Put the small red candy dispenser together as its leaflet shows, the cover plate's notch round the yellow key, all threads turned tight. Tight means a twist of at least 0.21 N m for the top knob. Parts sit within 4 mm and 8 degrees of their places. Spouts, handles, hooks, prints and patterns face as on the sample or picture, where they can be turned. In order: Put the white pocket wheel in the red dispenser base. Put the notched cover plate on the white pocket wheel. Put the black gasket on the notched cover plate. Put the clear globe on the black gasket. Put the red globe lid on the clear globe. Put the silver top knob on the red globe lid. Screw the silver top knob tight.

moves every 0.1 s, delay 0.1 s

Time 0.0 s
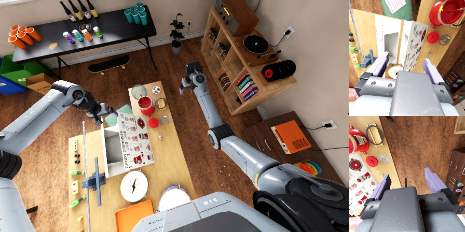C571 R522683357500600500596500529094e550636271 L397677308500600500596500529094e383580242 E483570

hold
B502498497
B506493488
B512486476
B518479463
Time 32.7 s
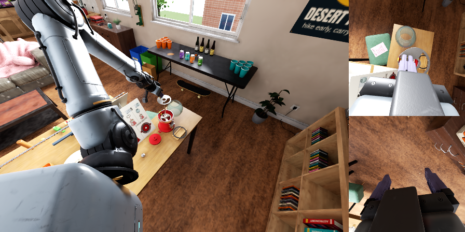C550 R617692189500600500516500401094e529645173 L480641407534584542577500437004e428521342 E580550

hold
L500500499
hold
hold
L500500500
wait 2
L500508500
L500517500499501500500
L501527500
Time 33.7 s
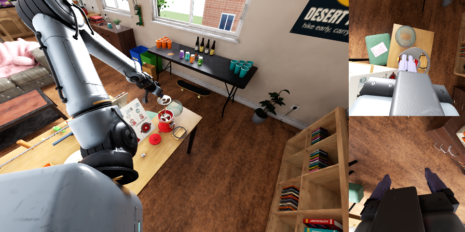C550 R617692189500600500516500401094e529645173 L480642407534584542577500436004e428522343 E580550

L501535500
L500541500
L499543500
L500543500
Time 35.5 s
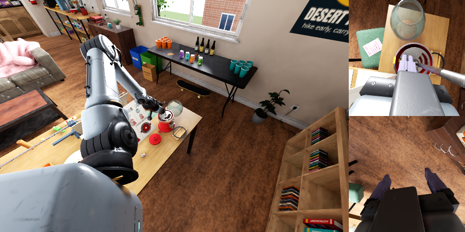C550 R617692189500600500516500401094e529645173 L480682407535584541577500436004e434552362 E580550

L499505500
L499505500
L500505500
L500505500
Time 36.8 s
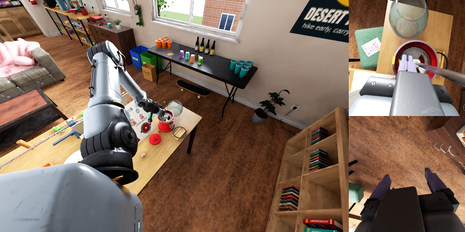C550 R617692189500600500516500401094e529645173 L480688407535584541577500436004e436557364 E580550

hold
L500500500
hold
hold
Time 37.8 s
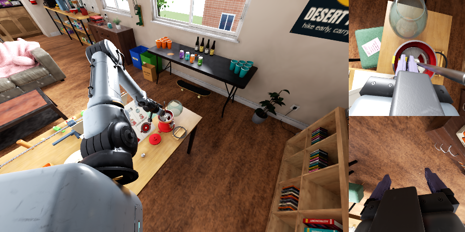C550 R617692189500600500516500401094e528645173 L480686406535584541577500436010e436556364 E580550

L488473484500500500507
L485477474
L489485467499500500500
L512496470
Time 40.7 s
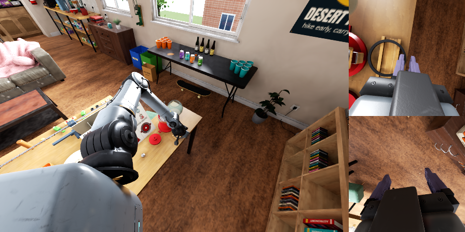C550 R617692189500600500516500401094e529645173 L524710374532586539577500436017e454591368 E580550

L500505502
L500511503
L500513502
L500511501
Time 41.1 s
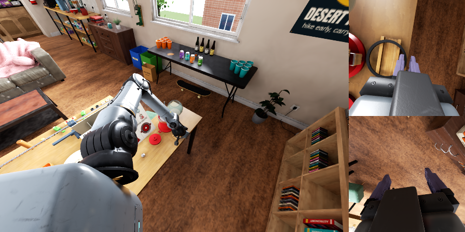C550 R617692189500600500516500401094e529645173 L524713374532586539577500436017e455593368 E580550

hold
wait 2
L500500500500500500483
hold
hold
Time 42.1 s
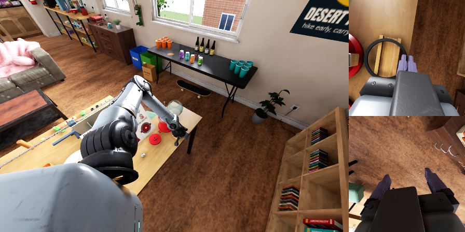C550 R617692189500600500516500401094e529645173 L524715375532586539577500436006e456595368 E580550

hold
L502492499
L505483497
L506473496499501500500
L505465496499502500500
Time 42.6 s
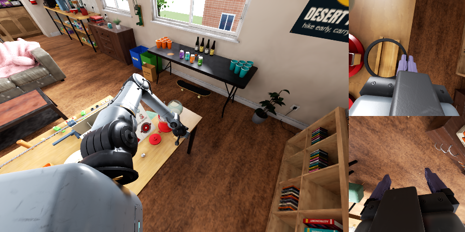C550 R617692189500600500516500401094e529645173 L525710374532586538577500436006e455593368 E580550

L503457497499502499500
L501452498499503499500
L497450500499504499500
L495449502499503499500
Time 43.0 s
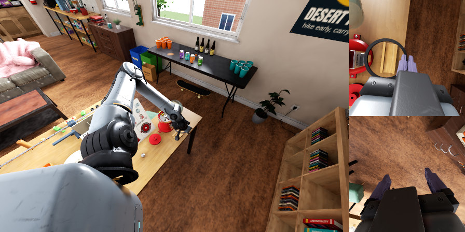C550 R617692189500600500516500401094e529645173 L526691372535587536574498433006e450580369 E580550

L491450505498503499500e476461493
L489451507498503499500
L488451507499504499500
L488452507499504499500
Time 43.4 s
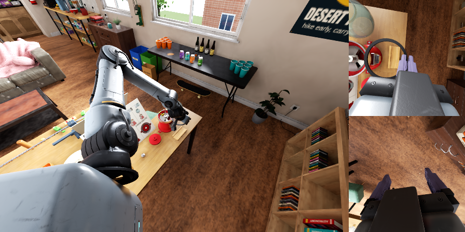C550 R617692189500600500516500401094e529645173 L522669375538587532571495429006e439562366 E580550

L487452507499503499500
L486452508499503498500
L480458512498504499500
L474466517498504499500
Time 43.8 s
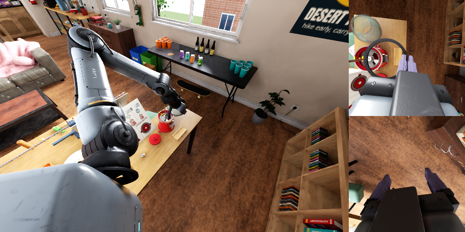C550 R617692189500600500516500401094e528645173 L516648378542586529567493426006e427545357 E580550

L469479521499503499500
L466491523499502499500
L468498522499502499500
L472500518499502499500
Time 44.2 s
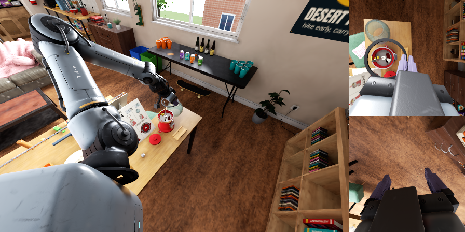C550 R617692189500600500516500401094e529645173 L502640387544586525563490423006e416536346 E580550

L480500513
L487500509
L494501504
L498500501
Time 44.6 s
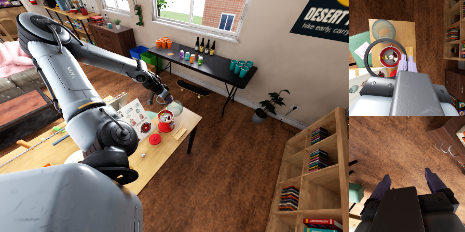C550 R617692189500600500516500401094e529645173 L494640393545586524562489422006e412535343 E580550

hold
hold
L500508500
L499517500500500499500
L500527499
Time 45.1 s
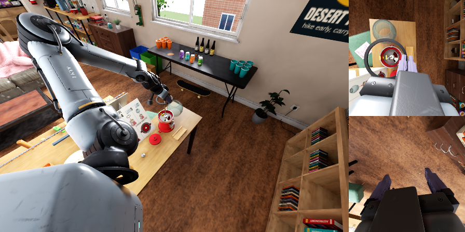C550 R617692189500600500516500401094e529645173 L494641393545586524562489422006e412535343 E580550

L500535499
L501541499
L501544499
L501543499
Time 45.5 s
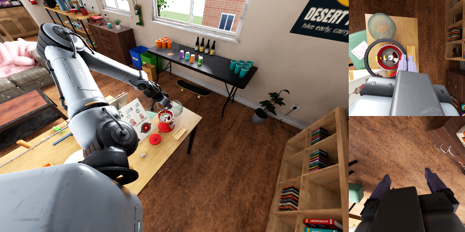C550 R617692189500600500516500401094e529645173 L494656392546586524562489422006e415543350 E580550

L500541499
L500535499
L500528499
L500521500
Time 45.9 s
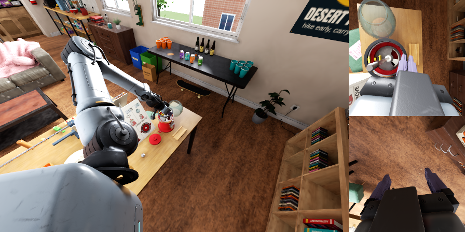C550 R617692189500600500516500401094e528645173 L494674392546586524562489422006e421553357 E580550

L500514500
L499507500
hold
L500500500
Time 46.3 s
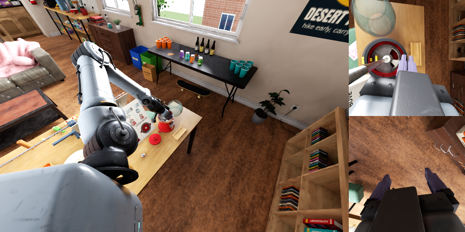C550 R617692189500600500516500401094e528645173 L494680392546586524562489422006e424557360 E580550

hold
hold
L500502500
L500504500
L499505500
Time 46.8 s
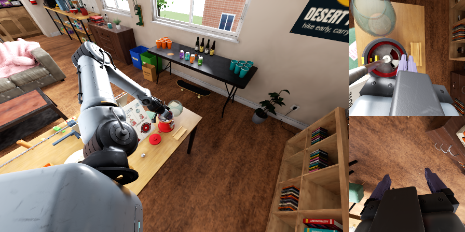C550 R617692189500600500516500401094e529645173 L494681392546586524562489422006e425557360 E580550

L498504501
L499504502
L499504501
L499505500
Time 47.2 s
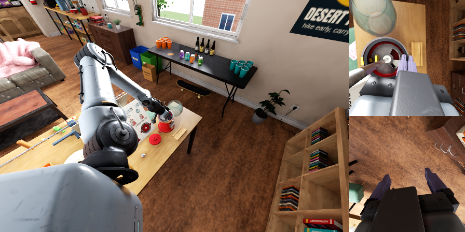C550 R617692189500600500516500401094e529645173 L494683392546586524562489422006e425558361 E580550

L500504500500500500511
L500502500
L500501500
hold
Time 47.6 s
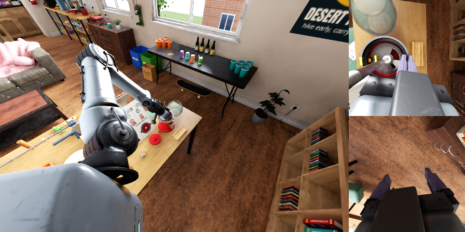C550 R617692189500600500516500401094e529645173 L494684392546586524562489422007e426559361 E580550

hold
hold
hold
hold
L496493498
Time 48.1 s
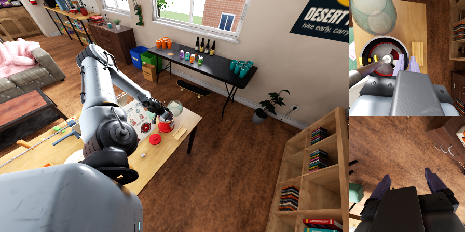C550 R617692189500600500516500401094e529645173 L494684392546586524562489422017e426559361 E580550

L492484496500500500540
L489475495500501500540
L489467494500501501540e481476482
L490459494500500501540e478472477
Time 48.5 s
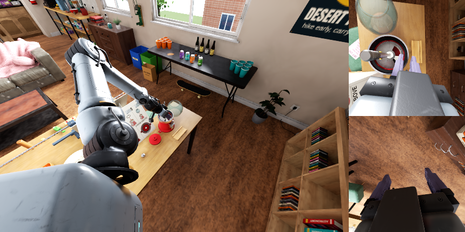C550 R617692189500600500516500401094e529645173 L490676391545586524561489422028e422554358 E580550

L493453495500500501540
L495451498500500502540
L497452503500500502530
L502458515500500502500
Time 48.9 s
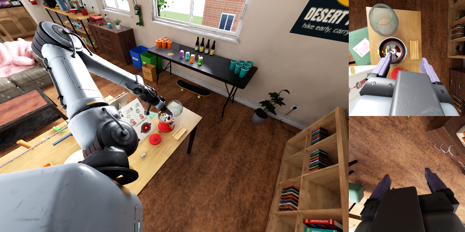C550 R617692189500600500516500401094e529645173 L487655389543587524562491422086e414540347 E580550

L508466528501500502500
L514478539501500502500
L517491544
L518498547500500501500
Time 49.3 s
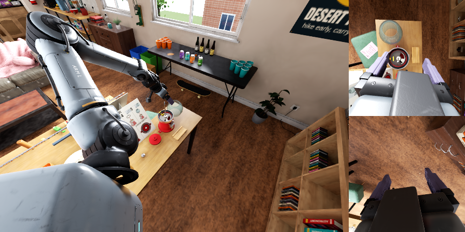C550 R617692189500600500516500401094e529645173 L491643402541588525562493422094e416535345 E580550

L518501547501500502500
L518507546
L517514544501500502500
L514525538501500502500
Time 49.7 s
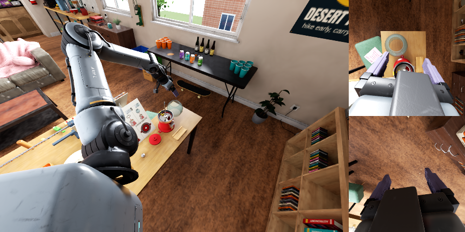C550 R617692189500600500516500401094e528645173 L499645423539589525562495422094e426543356 E580550

L511535531501500502500
L508543524502500502500
L505547518502500502500
L504548513
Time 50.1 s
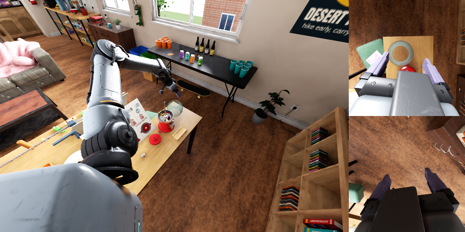C550 R617692189500600500516500401094e528645173 L504660435536590526562498421094e438557365 E580550

L503546511501500501500
L502540508501500501500
L501533504
L500523502
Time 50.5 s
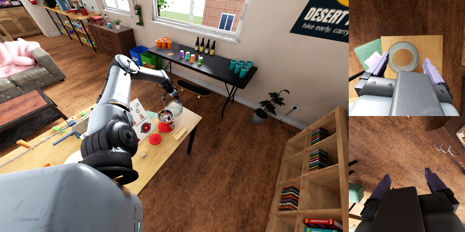C550 R617692189500600500516500401094e528645173 L506679440535590526562499421094e446572369 E580550

L499515501
L500507501
hold
hold
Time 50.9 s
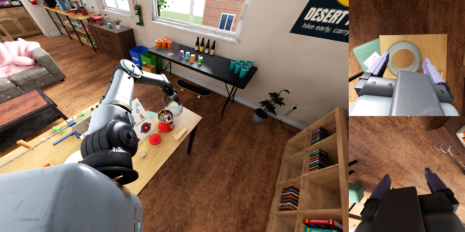C550 R617692189500600500516500401094e529645173 L506685440535590527562499421094e448577369 E580550

hold
L498506500
L497512500
L497514500
L498511501
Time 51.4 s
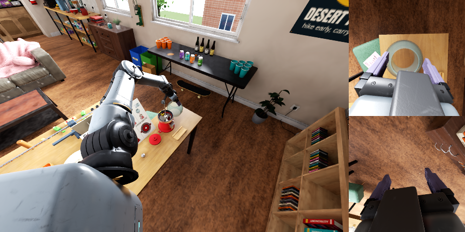C550 R617692189500600500516500401094e528645173 L505687440535590527562499421094e449578369 E580550

L500507500
hold
hold
L500499500500500501486
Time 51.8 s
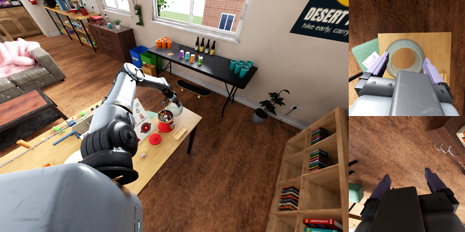C550 R617692189500600500516500401094e529645173 L505691440535590527562499421094e450581369 E580550

hold
hold
hold
hold
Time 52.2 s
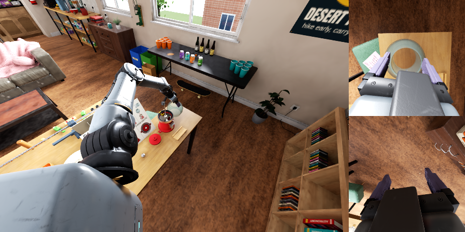C550 R617692189500600500516500401094e529645173 L505690440534590527562500421087e450581369 E580550

hold
L500491500500499500490
L500481500
L499468500501498500500
L498460498500496500500
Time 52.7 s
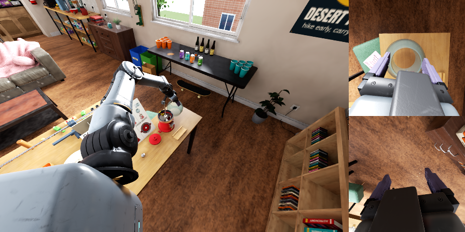C551 R617692189500600500516500401094e528645173 L505687440534590527563500422087e449578369 E580550

L496453495500495500500
L496449493500494499500
L496448493500494499500
L496448493500494500500
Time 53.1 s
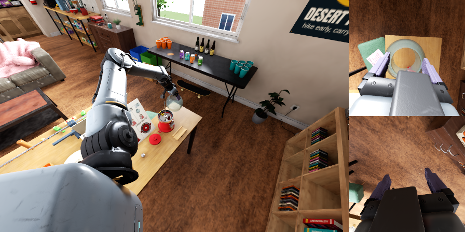C550 R617692189500600500516500401094e529645173 L503667438532590530568500427087e441563367 E580550

L496447492499494500500
L496447491499493500500
L495447492500493500500
L495448492500494500500
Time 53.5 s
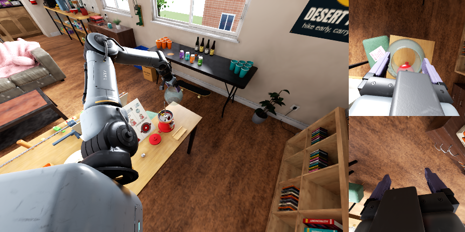C550 R617692189500600500516500401094e529645173 L501644434529590533575500434087e434549362 E580550

L495448491500494500500e491474484
L494450488500493500500e491474483
L490459479500493500500
L485471469500493500500
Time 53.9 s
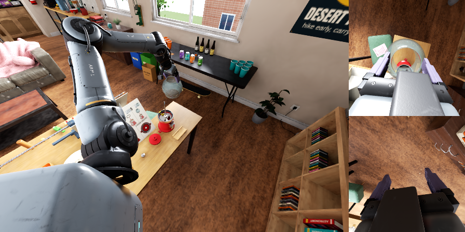C550 R617692189500600500516500401094e529644173 L498621430525590536582500442087e429538355 E580550

L481487462499494500500
L479499460499495499500
L481504463500496499500
L485505469500497500500e479500484
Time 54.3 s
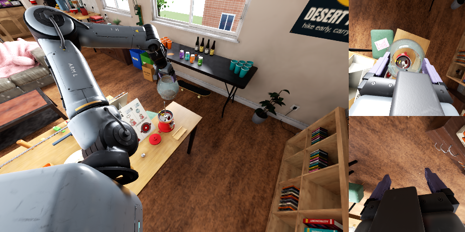C550 R617692189500600500516500401094e529645173 L491614414522590538587500450087e418532344 E580550

L489503477499498501500e483507491
L493501485499498500500e488508495
L497501493500499500500
hold
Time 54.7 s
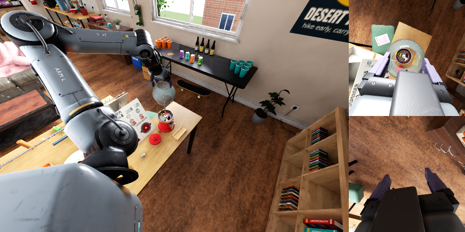C550 R617692189500600500516500401094e529645173 L485615404520590539589500454087e410533339 E580550

hold
hold
L500507499
L500515499
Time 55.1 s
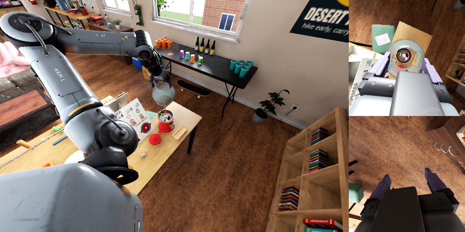C550 R617692189500600500516500401094e529645173 L485615403520590539589500454087e409534339 E580550

L500525499
L500533500
L500538500
L500541500
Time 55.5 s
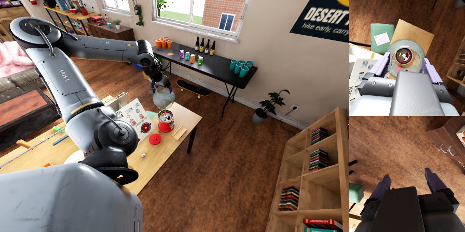C550 R617692189500600500516500401094e529645173 L485626403520590539589500454087e410537342 E580550

L499542499
L500539499
L500533500
L500526500
